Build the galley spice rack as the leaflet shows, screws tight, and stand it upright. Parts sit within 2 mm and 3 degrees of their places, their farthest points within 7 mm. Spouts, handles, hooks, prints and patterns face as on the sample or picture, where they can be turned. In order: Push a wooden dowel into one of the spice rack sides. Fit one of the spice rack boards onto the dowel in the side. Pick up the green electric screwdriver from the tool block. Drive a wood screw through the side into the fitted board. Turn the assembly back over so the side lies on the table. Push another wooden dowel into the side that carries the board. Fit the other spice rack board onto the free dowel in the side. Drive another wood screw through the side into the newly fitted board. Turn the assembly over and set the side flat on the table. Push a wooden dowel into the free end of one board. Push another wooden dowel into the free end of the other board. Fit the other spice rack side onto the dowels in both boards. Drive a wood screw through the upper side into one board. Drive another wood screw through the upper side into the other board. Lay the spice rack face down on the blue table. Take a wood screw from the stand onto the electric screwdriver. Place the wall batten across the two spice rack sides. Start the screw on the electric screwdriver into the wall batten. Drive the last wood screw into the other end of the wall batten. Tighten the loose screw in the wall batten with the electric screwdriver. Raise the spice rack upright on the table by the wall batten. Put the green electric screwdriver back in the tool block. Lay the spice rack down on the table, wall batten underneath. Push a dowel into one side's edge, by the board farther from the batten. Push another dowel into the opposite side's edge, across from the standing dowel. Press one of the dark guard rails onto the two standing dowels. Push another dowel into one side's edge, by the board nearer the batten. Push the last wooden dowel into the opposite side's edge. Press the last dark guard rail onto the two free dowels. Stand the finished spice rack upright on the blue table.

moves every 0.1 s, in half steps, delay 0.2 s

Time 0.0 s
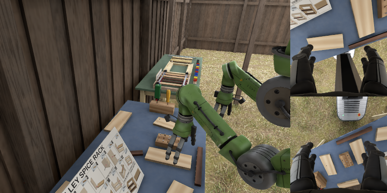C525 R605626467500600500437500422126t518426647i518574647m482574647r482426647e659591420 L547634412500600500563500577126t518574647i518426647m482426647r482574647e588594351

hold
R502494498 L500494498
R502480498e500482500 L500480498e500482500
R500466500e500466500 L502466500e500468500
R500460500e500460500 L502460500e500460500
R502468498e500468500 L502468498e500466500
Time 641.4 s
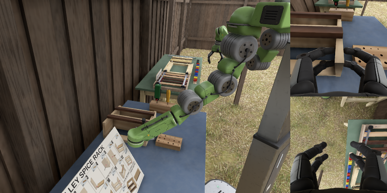C525 R653607661498600505403497525060t519462646i518538647m482538646r482462647e670569587 L511673494522549585597500475017t519517631i518485631m482484631r482516631e560599454

Lt500496500i500500499m500500499r500501500
Lt500497497i500508496m500507496r500492496
Lt500488491i500521486m500521486r500477486
Lt500480484i500531474m500531475r500468474
Lt500478483i500533470m500533471r500466471
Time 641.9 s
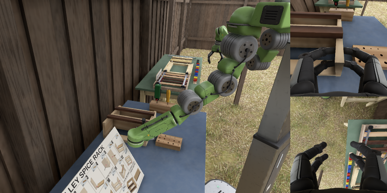C525 R653607661498600505403497525060t519462646i518538647m482538646r482462647e670569587 L511673493522549585597500475012t519514631i518487631m482486631r482515631e560599454

L504498498i500533471
Lm500532472
hold
Lt498478483
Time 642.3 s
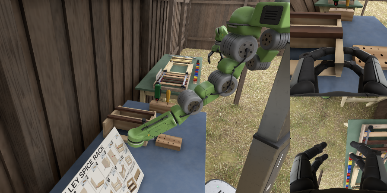C525 R653607661498600505403497525060t519462646i518538647m482538646r482462647e670569587 L511673494522549585597500475010t520514630i518488630m482488630r482514630e560599454

L502498498
hold
hold
hold
L504486502496500502500
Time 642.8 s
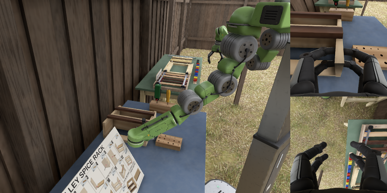C525 R653607661498600505403497525060t519462646i518538647m482538646r482462647e670569587 L511673494522549585597500475010t516514630i518488630m482487630r482513630e560599454

L505472508488500505500
L505454516481500508500
L508442523475500508500
L510430531471500508500e561488531
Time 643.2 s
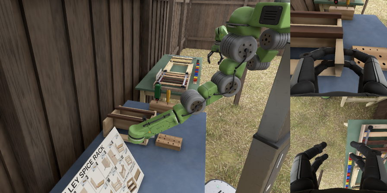C525 R653607661498600505403497525060t519462646i518538647m482538646r482462647e670569587 L512671494521552583597499475010t516514630i518488630m482487630r482513630e564599455

L511426539467502509500e557490532
L511428545465502511500
L514432549467500511500
L514436553467500511500
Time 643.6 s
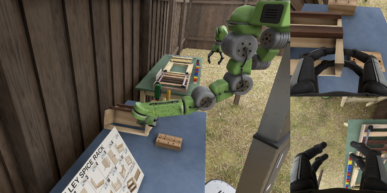C525 R653606661498600505403497524060t519462646i518538647m482538646r482462647e670569586 L514659500518570569597499476010t516514630i518488630m482487630r482513630e577597462

L514440555467502509500
L517444559467502509500
L517448563467502509500
L519454567465502509500
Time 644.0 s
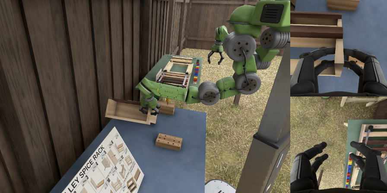C525 R653607661498600505403497525060t519462646i518538647m482538646r482462647e670569586 L517645512511588545597500476010t516514630i518488631m482487630r482513630e585593467

L519458569465502509500
L520464573467500511500
L520472573467500509500
L520478575467502509500
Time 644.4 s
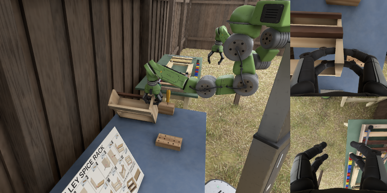C525 R653607661498600505403497525060t519462646i518538647m482538646r482462647e670569586 L520638524506597523597500475010t516514630i518488630m482487630r482513630e584587475

L520482575465502509500
L520488575467500509500
L519494571469500508500
L519498565470502506500t503477482i499533470m499533471r499467471
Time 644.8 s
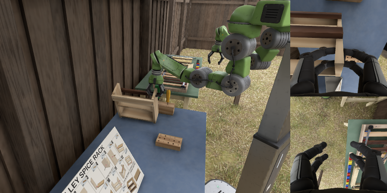C525 R653607661498600505403497525060t519462646i518538647m482538646r482462647e670569586 L524633542498600494597500475010t516514630i518488630m482487630r482513630e580580489

L516502557474502506500i499533470m499533471r499467471
L514504549478500506500i499533470m499533471r499467471
Re498496504 L511504541482500505500t499477483i499533470m499533471r499466471e489486565
L511506533486500505500i499533470m499533471r499467471
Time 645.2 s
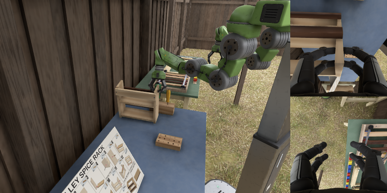C525 R653607662498600505403497525060t519462646i518538647m482538646r482462647e670569586 L528633555493596472597500475011t520514630i518488631m482487630r482513630e576573506

L508504525488498505500i499533469m499533471r499466471
L505502516490498503500
L503500510494498502500
hold
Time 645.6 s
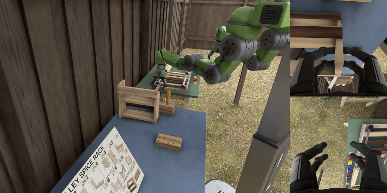C525 R653607662498600505403497525060t519462646i518538647m482538646r482462647e670568586 L530634563490591461597500475010t520513631i518487631m482487630r482513631e574569519

L500498498
L500498496500500500500
hold
L500502496t499483487i499528478m499528479r499473479
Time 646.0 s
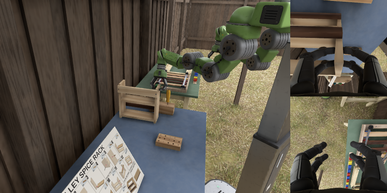C525 R653607661498600505403497525060t519462646i518538647m482538646r482462647e670568586 L530634564490591459597500475010t520513631i518487631m482487631r482513631e574568522

L502500496t499494496i500512494m500511494r500489494
Lt500501500i500500501m500500501r500499500
L502500498t500502500i500499500m500499500r500501500
Lt500502500i500498500m500498500r500502500e500520500
L502500496t500502500i500498499m500498499r500502499
Lt500506500i500493499m500493499r500507499
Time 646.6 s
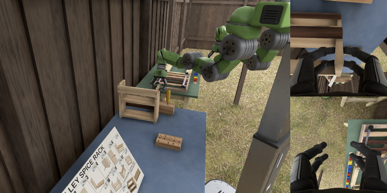C525 R653607661498600505403497525060t519462646i518538647m482538646r482462647e670568586 L530634564489591459597500475012t520515631i518486632m482486631r482514632e574568522

Lt500511500i500487499m500487499r500511499
Lt499508500i500489499m500490500
Li500494500m500494500r500506500
hold
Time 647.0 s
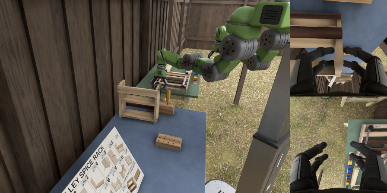C525 R653607662498600505403497525060t519462646i518538647m482538646r482462647e670568586 L530635564489591459597500475024t519521631i518480631m482480630r482520631e574569522

L500498494
L499498492
hold
hold
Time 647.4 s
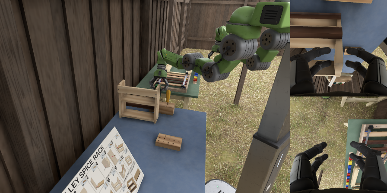C525 R653607661498600505403497525060t519462646i518538647m482538646r482462647e670568586 L530635564489591459597500475035t518525631i518474631m482474631r482526630e574569522

hold
L504484502
L505468510
L507452515
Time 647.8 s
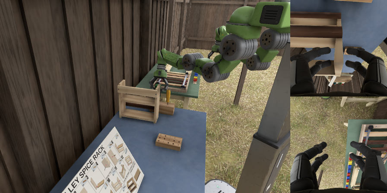C525 R653607661498600505403497525060t519462646i518538647m482538646r482462647e670568586 L530634563489591459597500475035t518525631i518474631m482474631r482526630e574569521

L508444521
L508436523
L508434523
L508440521
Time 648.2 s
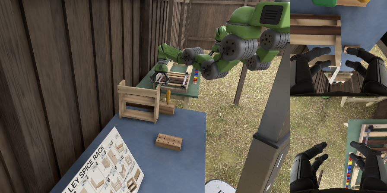C525 R653607661498600505403497525060t519462646i518538647m482538646r482462647e670568586 L531624568489591459597500475035t518525631i518474631m482474631r482526630e574562524

L505450518
L505464512
L502472506
L502484502
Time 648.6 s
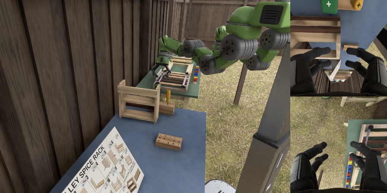C525 R653607662498600505403497525060t519462646i518538647m482538646r482462647e670568586 L533613573489591459597500475035t518525631i518474631m482474631r482526630e574552529

hold
hold
L500498494
hold
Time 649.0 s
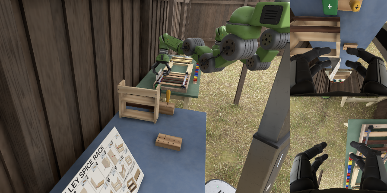C525 R653607662498600505403497525060t519462646i518538647m482538646r482462647e670568586 L533610574489591459597500475035t518525631i518474631m482474631r482526630e574550530

hold
hold
hold
hold
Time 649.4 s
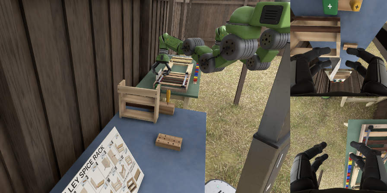C525 R653607662498600505403497525060t519462646i518538647m482538646r482462647e670568586 L533610574489591459597500475035t518525631i518474631m482474631r482526630e574550530

hold
hold
hold
hold
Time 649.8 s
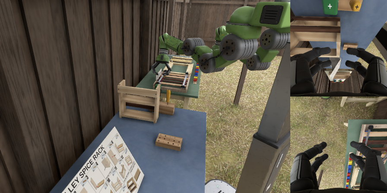C525 R653607662498600505403497525060t519462646i518538647m482538646r482462647e670568586 L533610574489591459597500475035t518525631i518474631m482474631r482526630e574550530

done
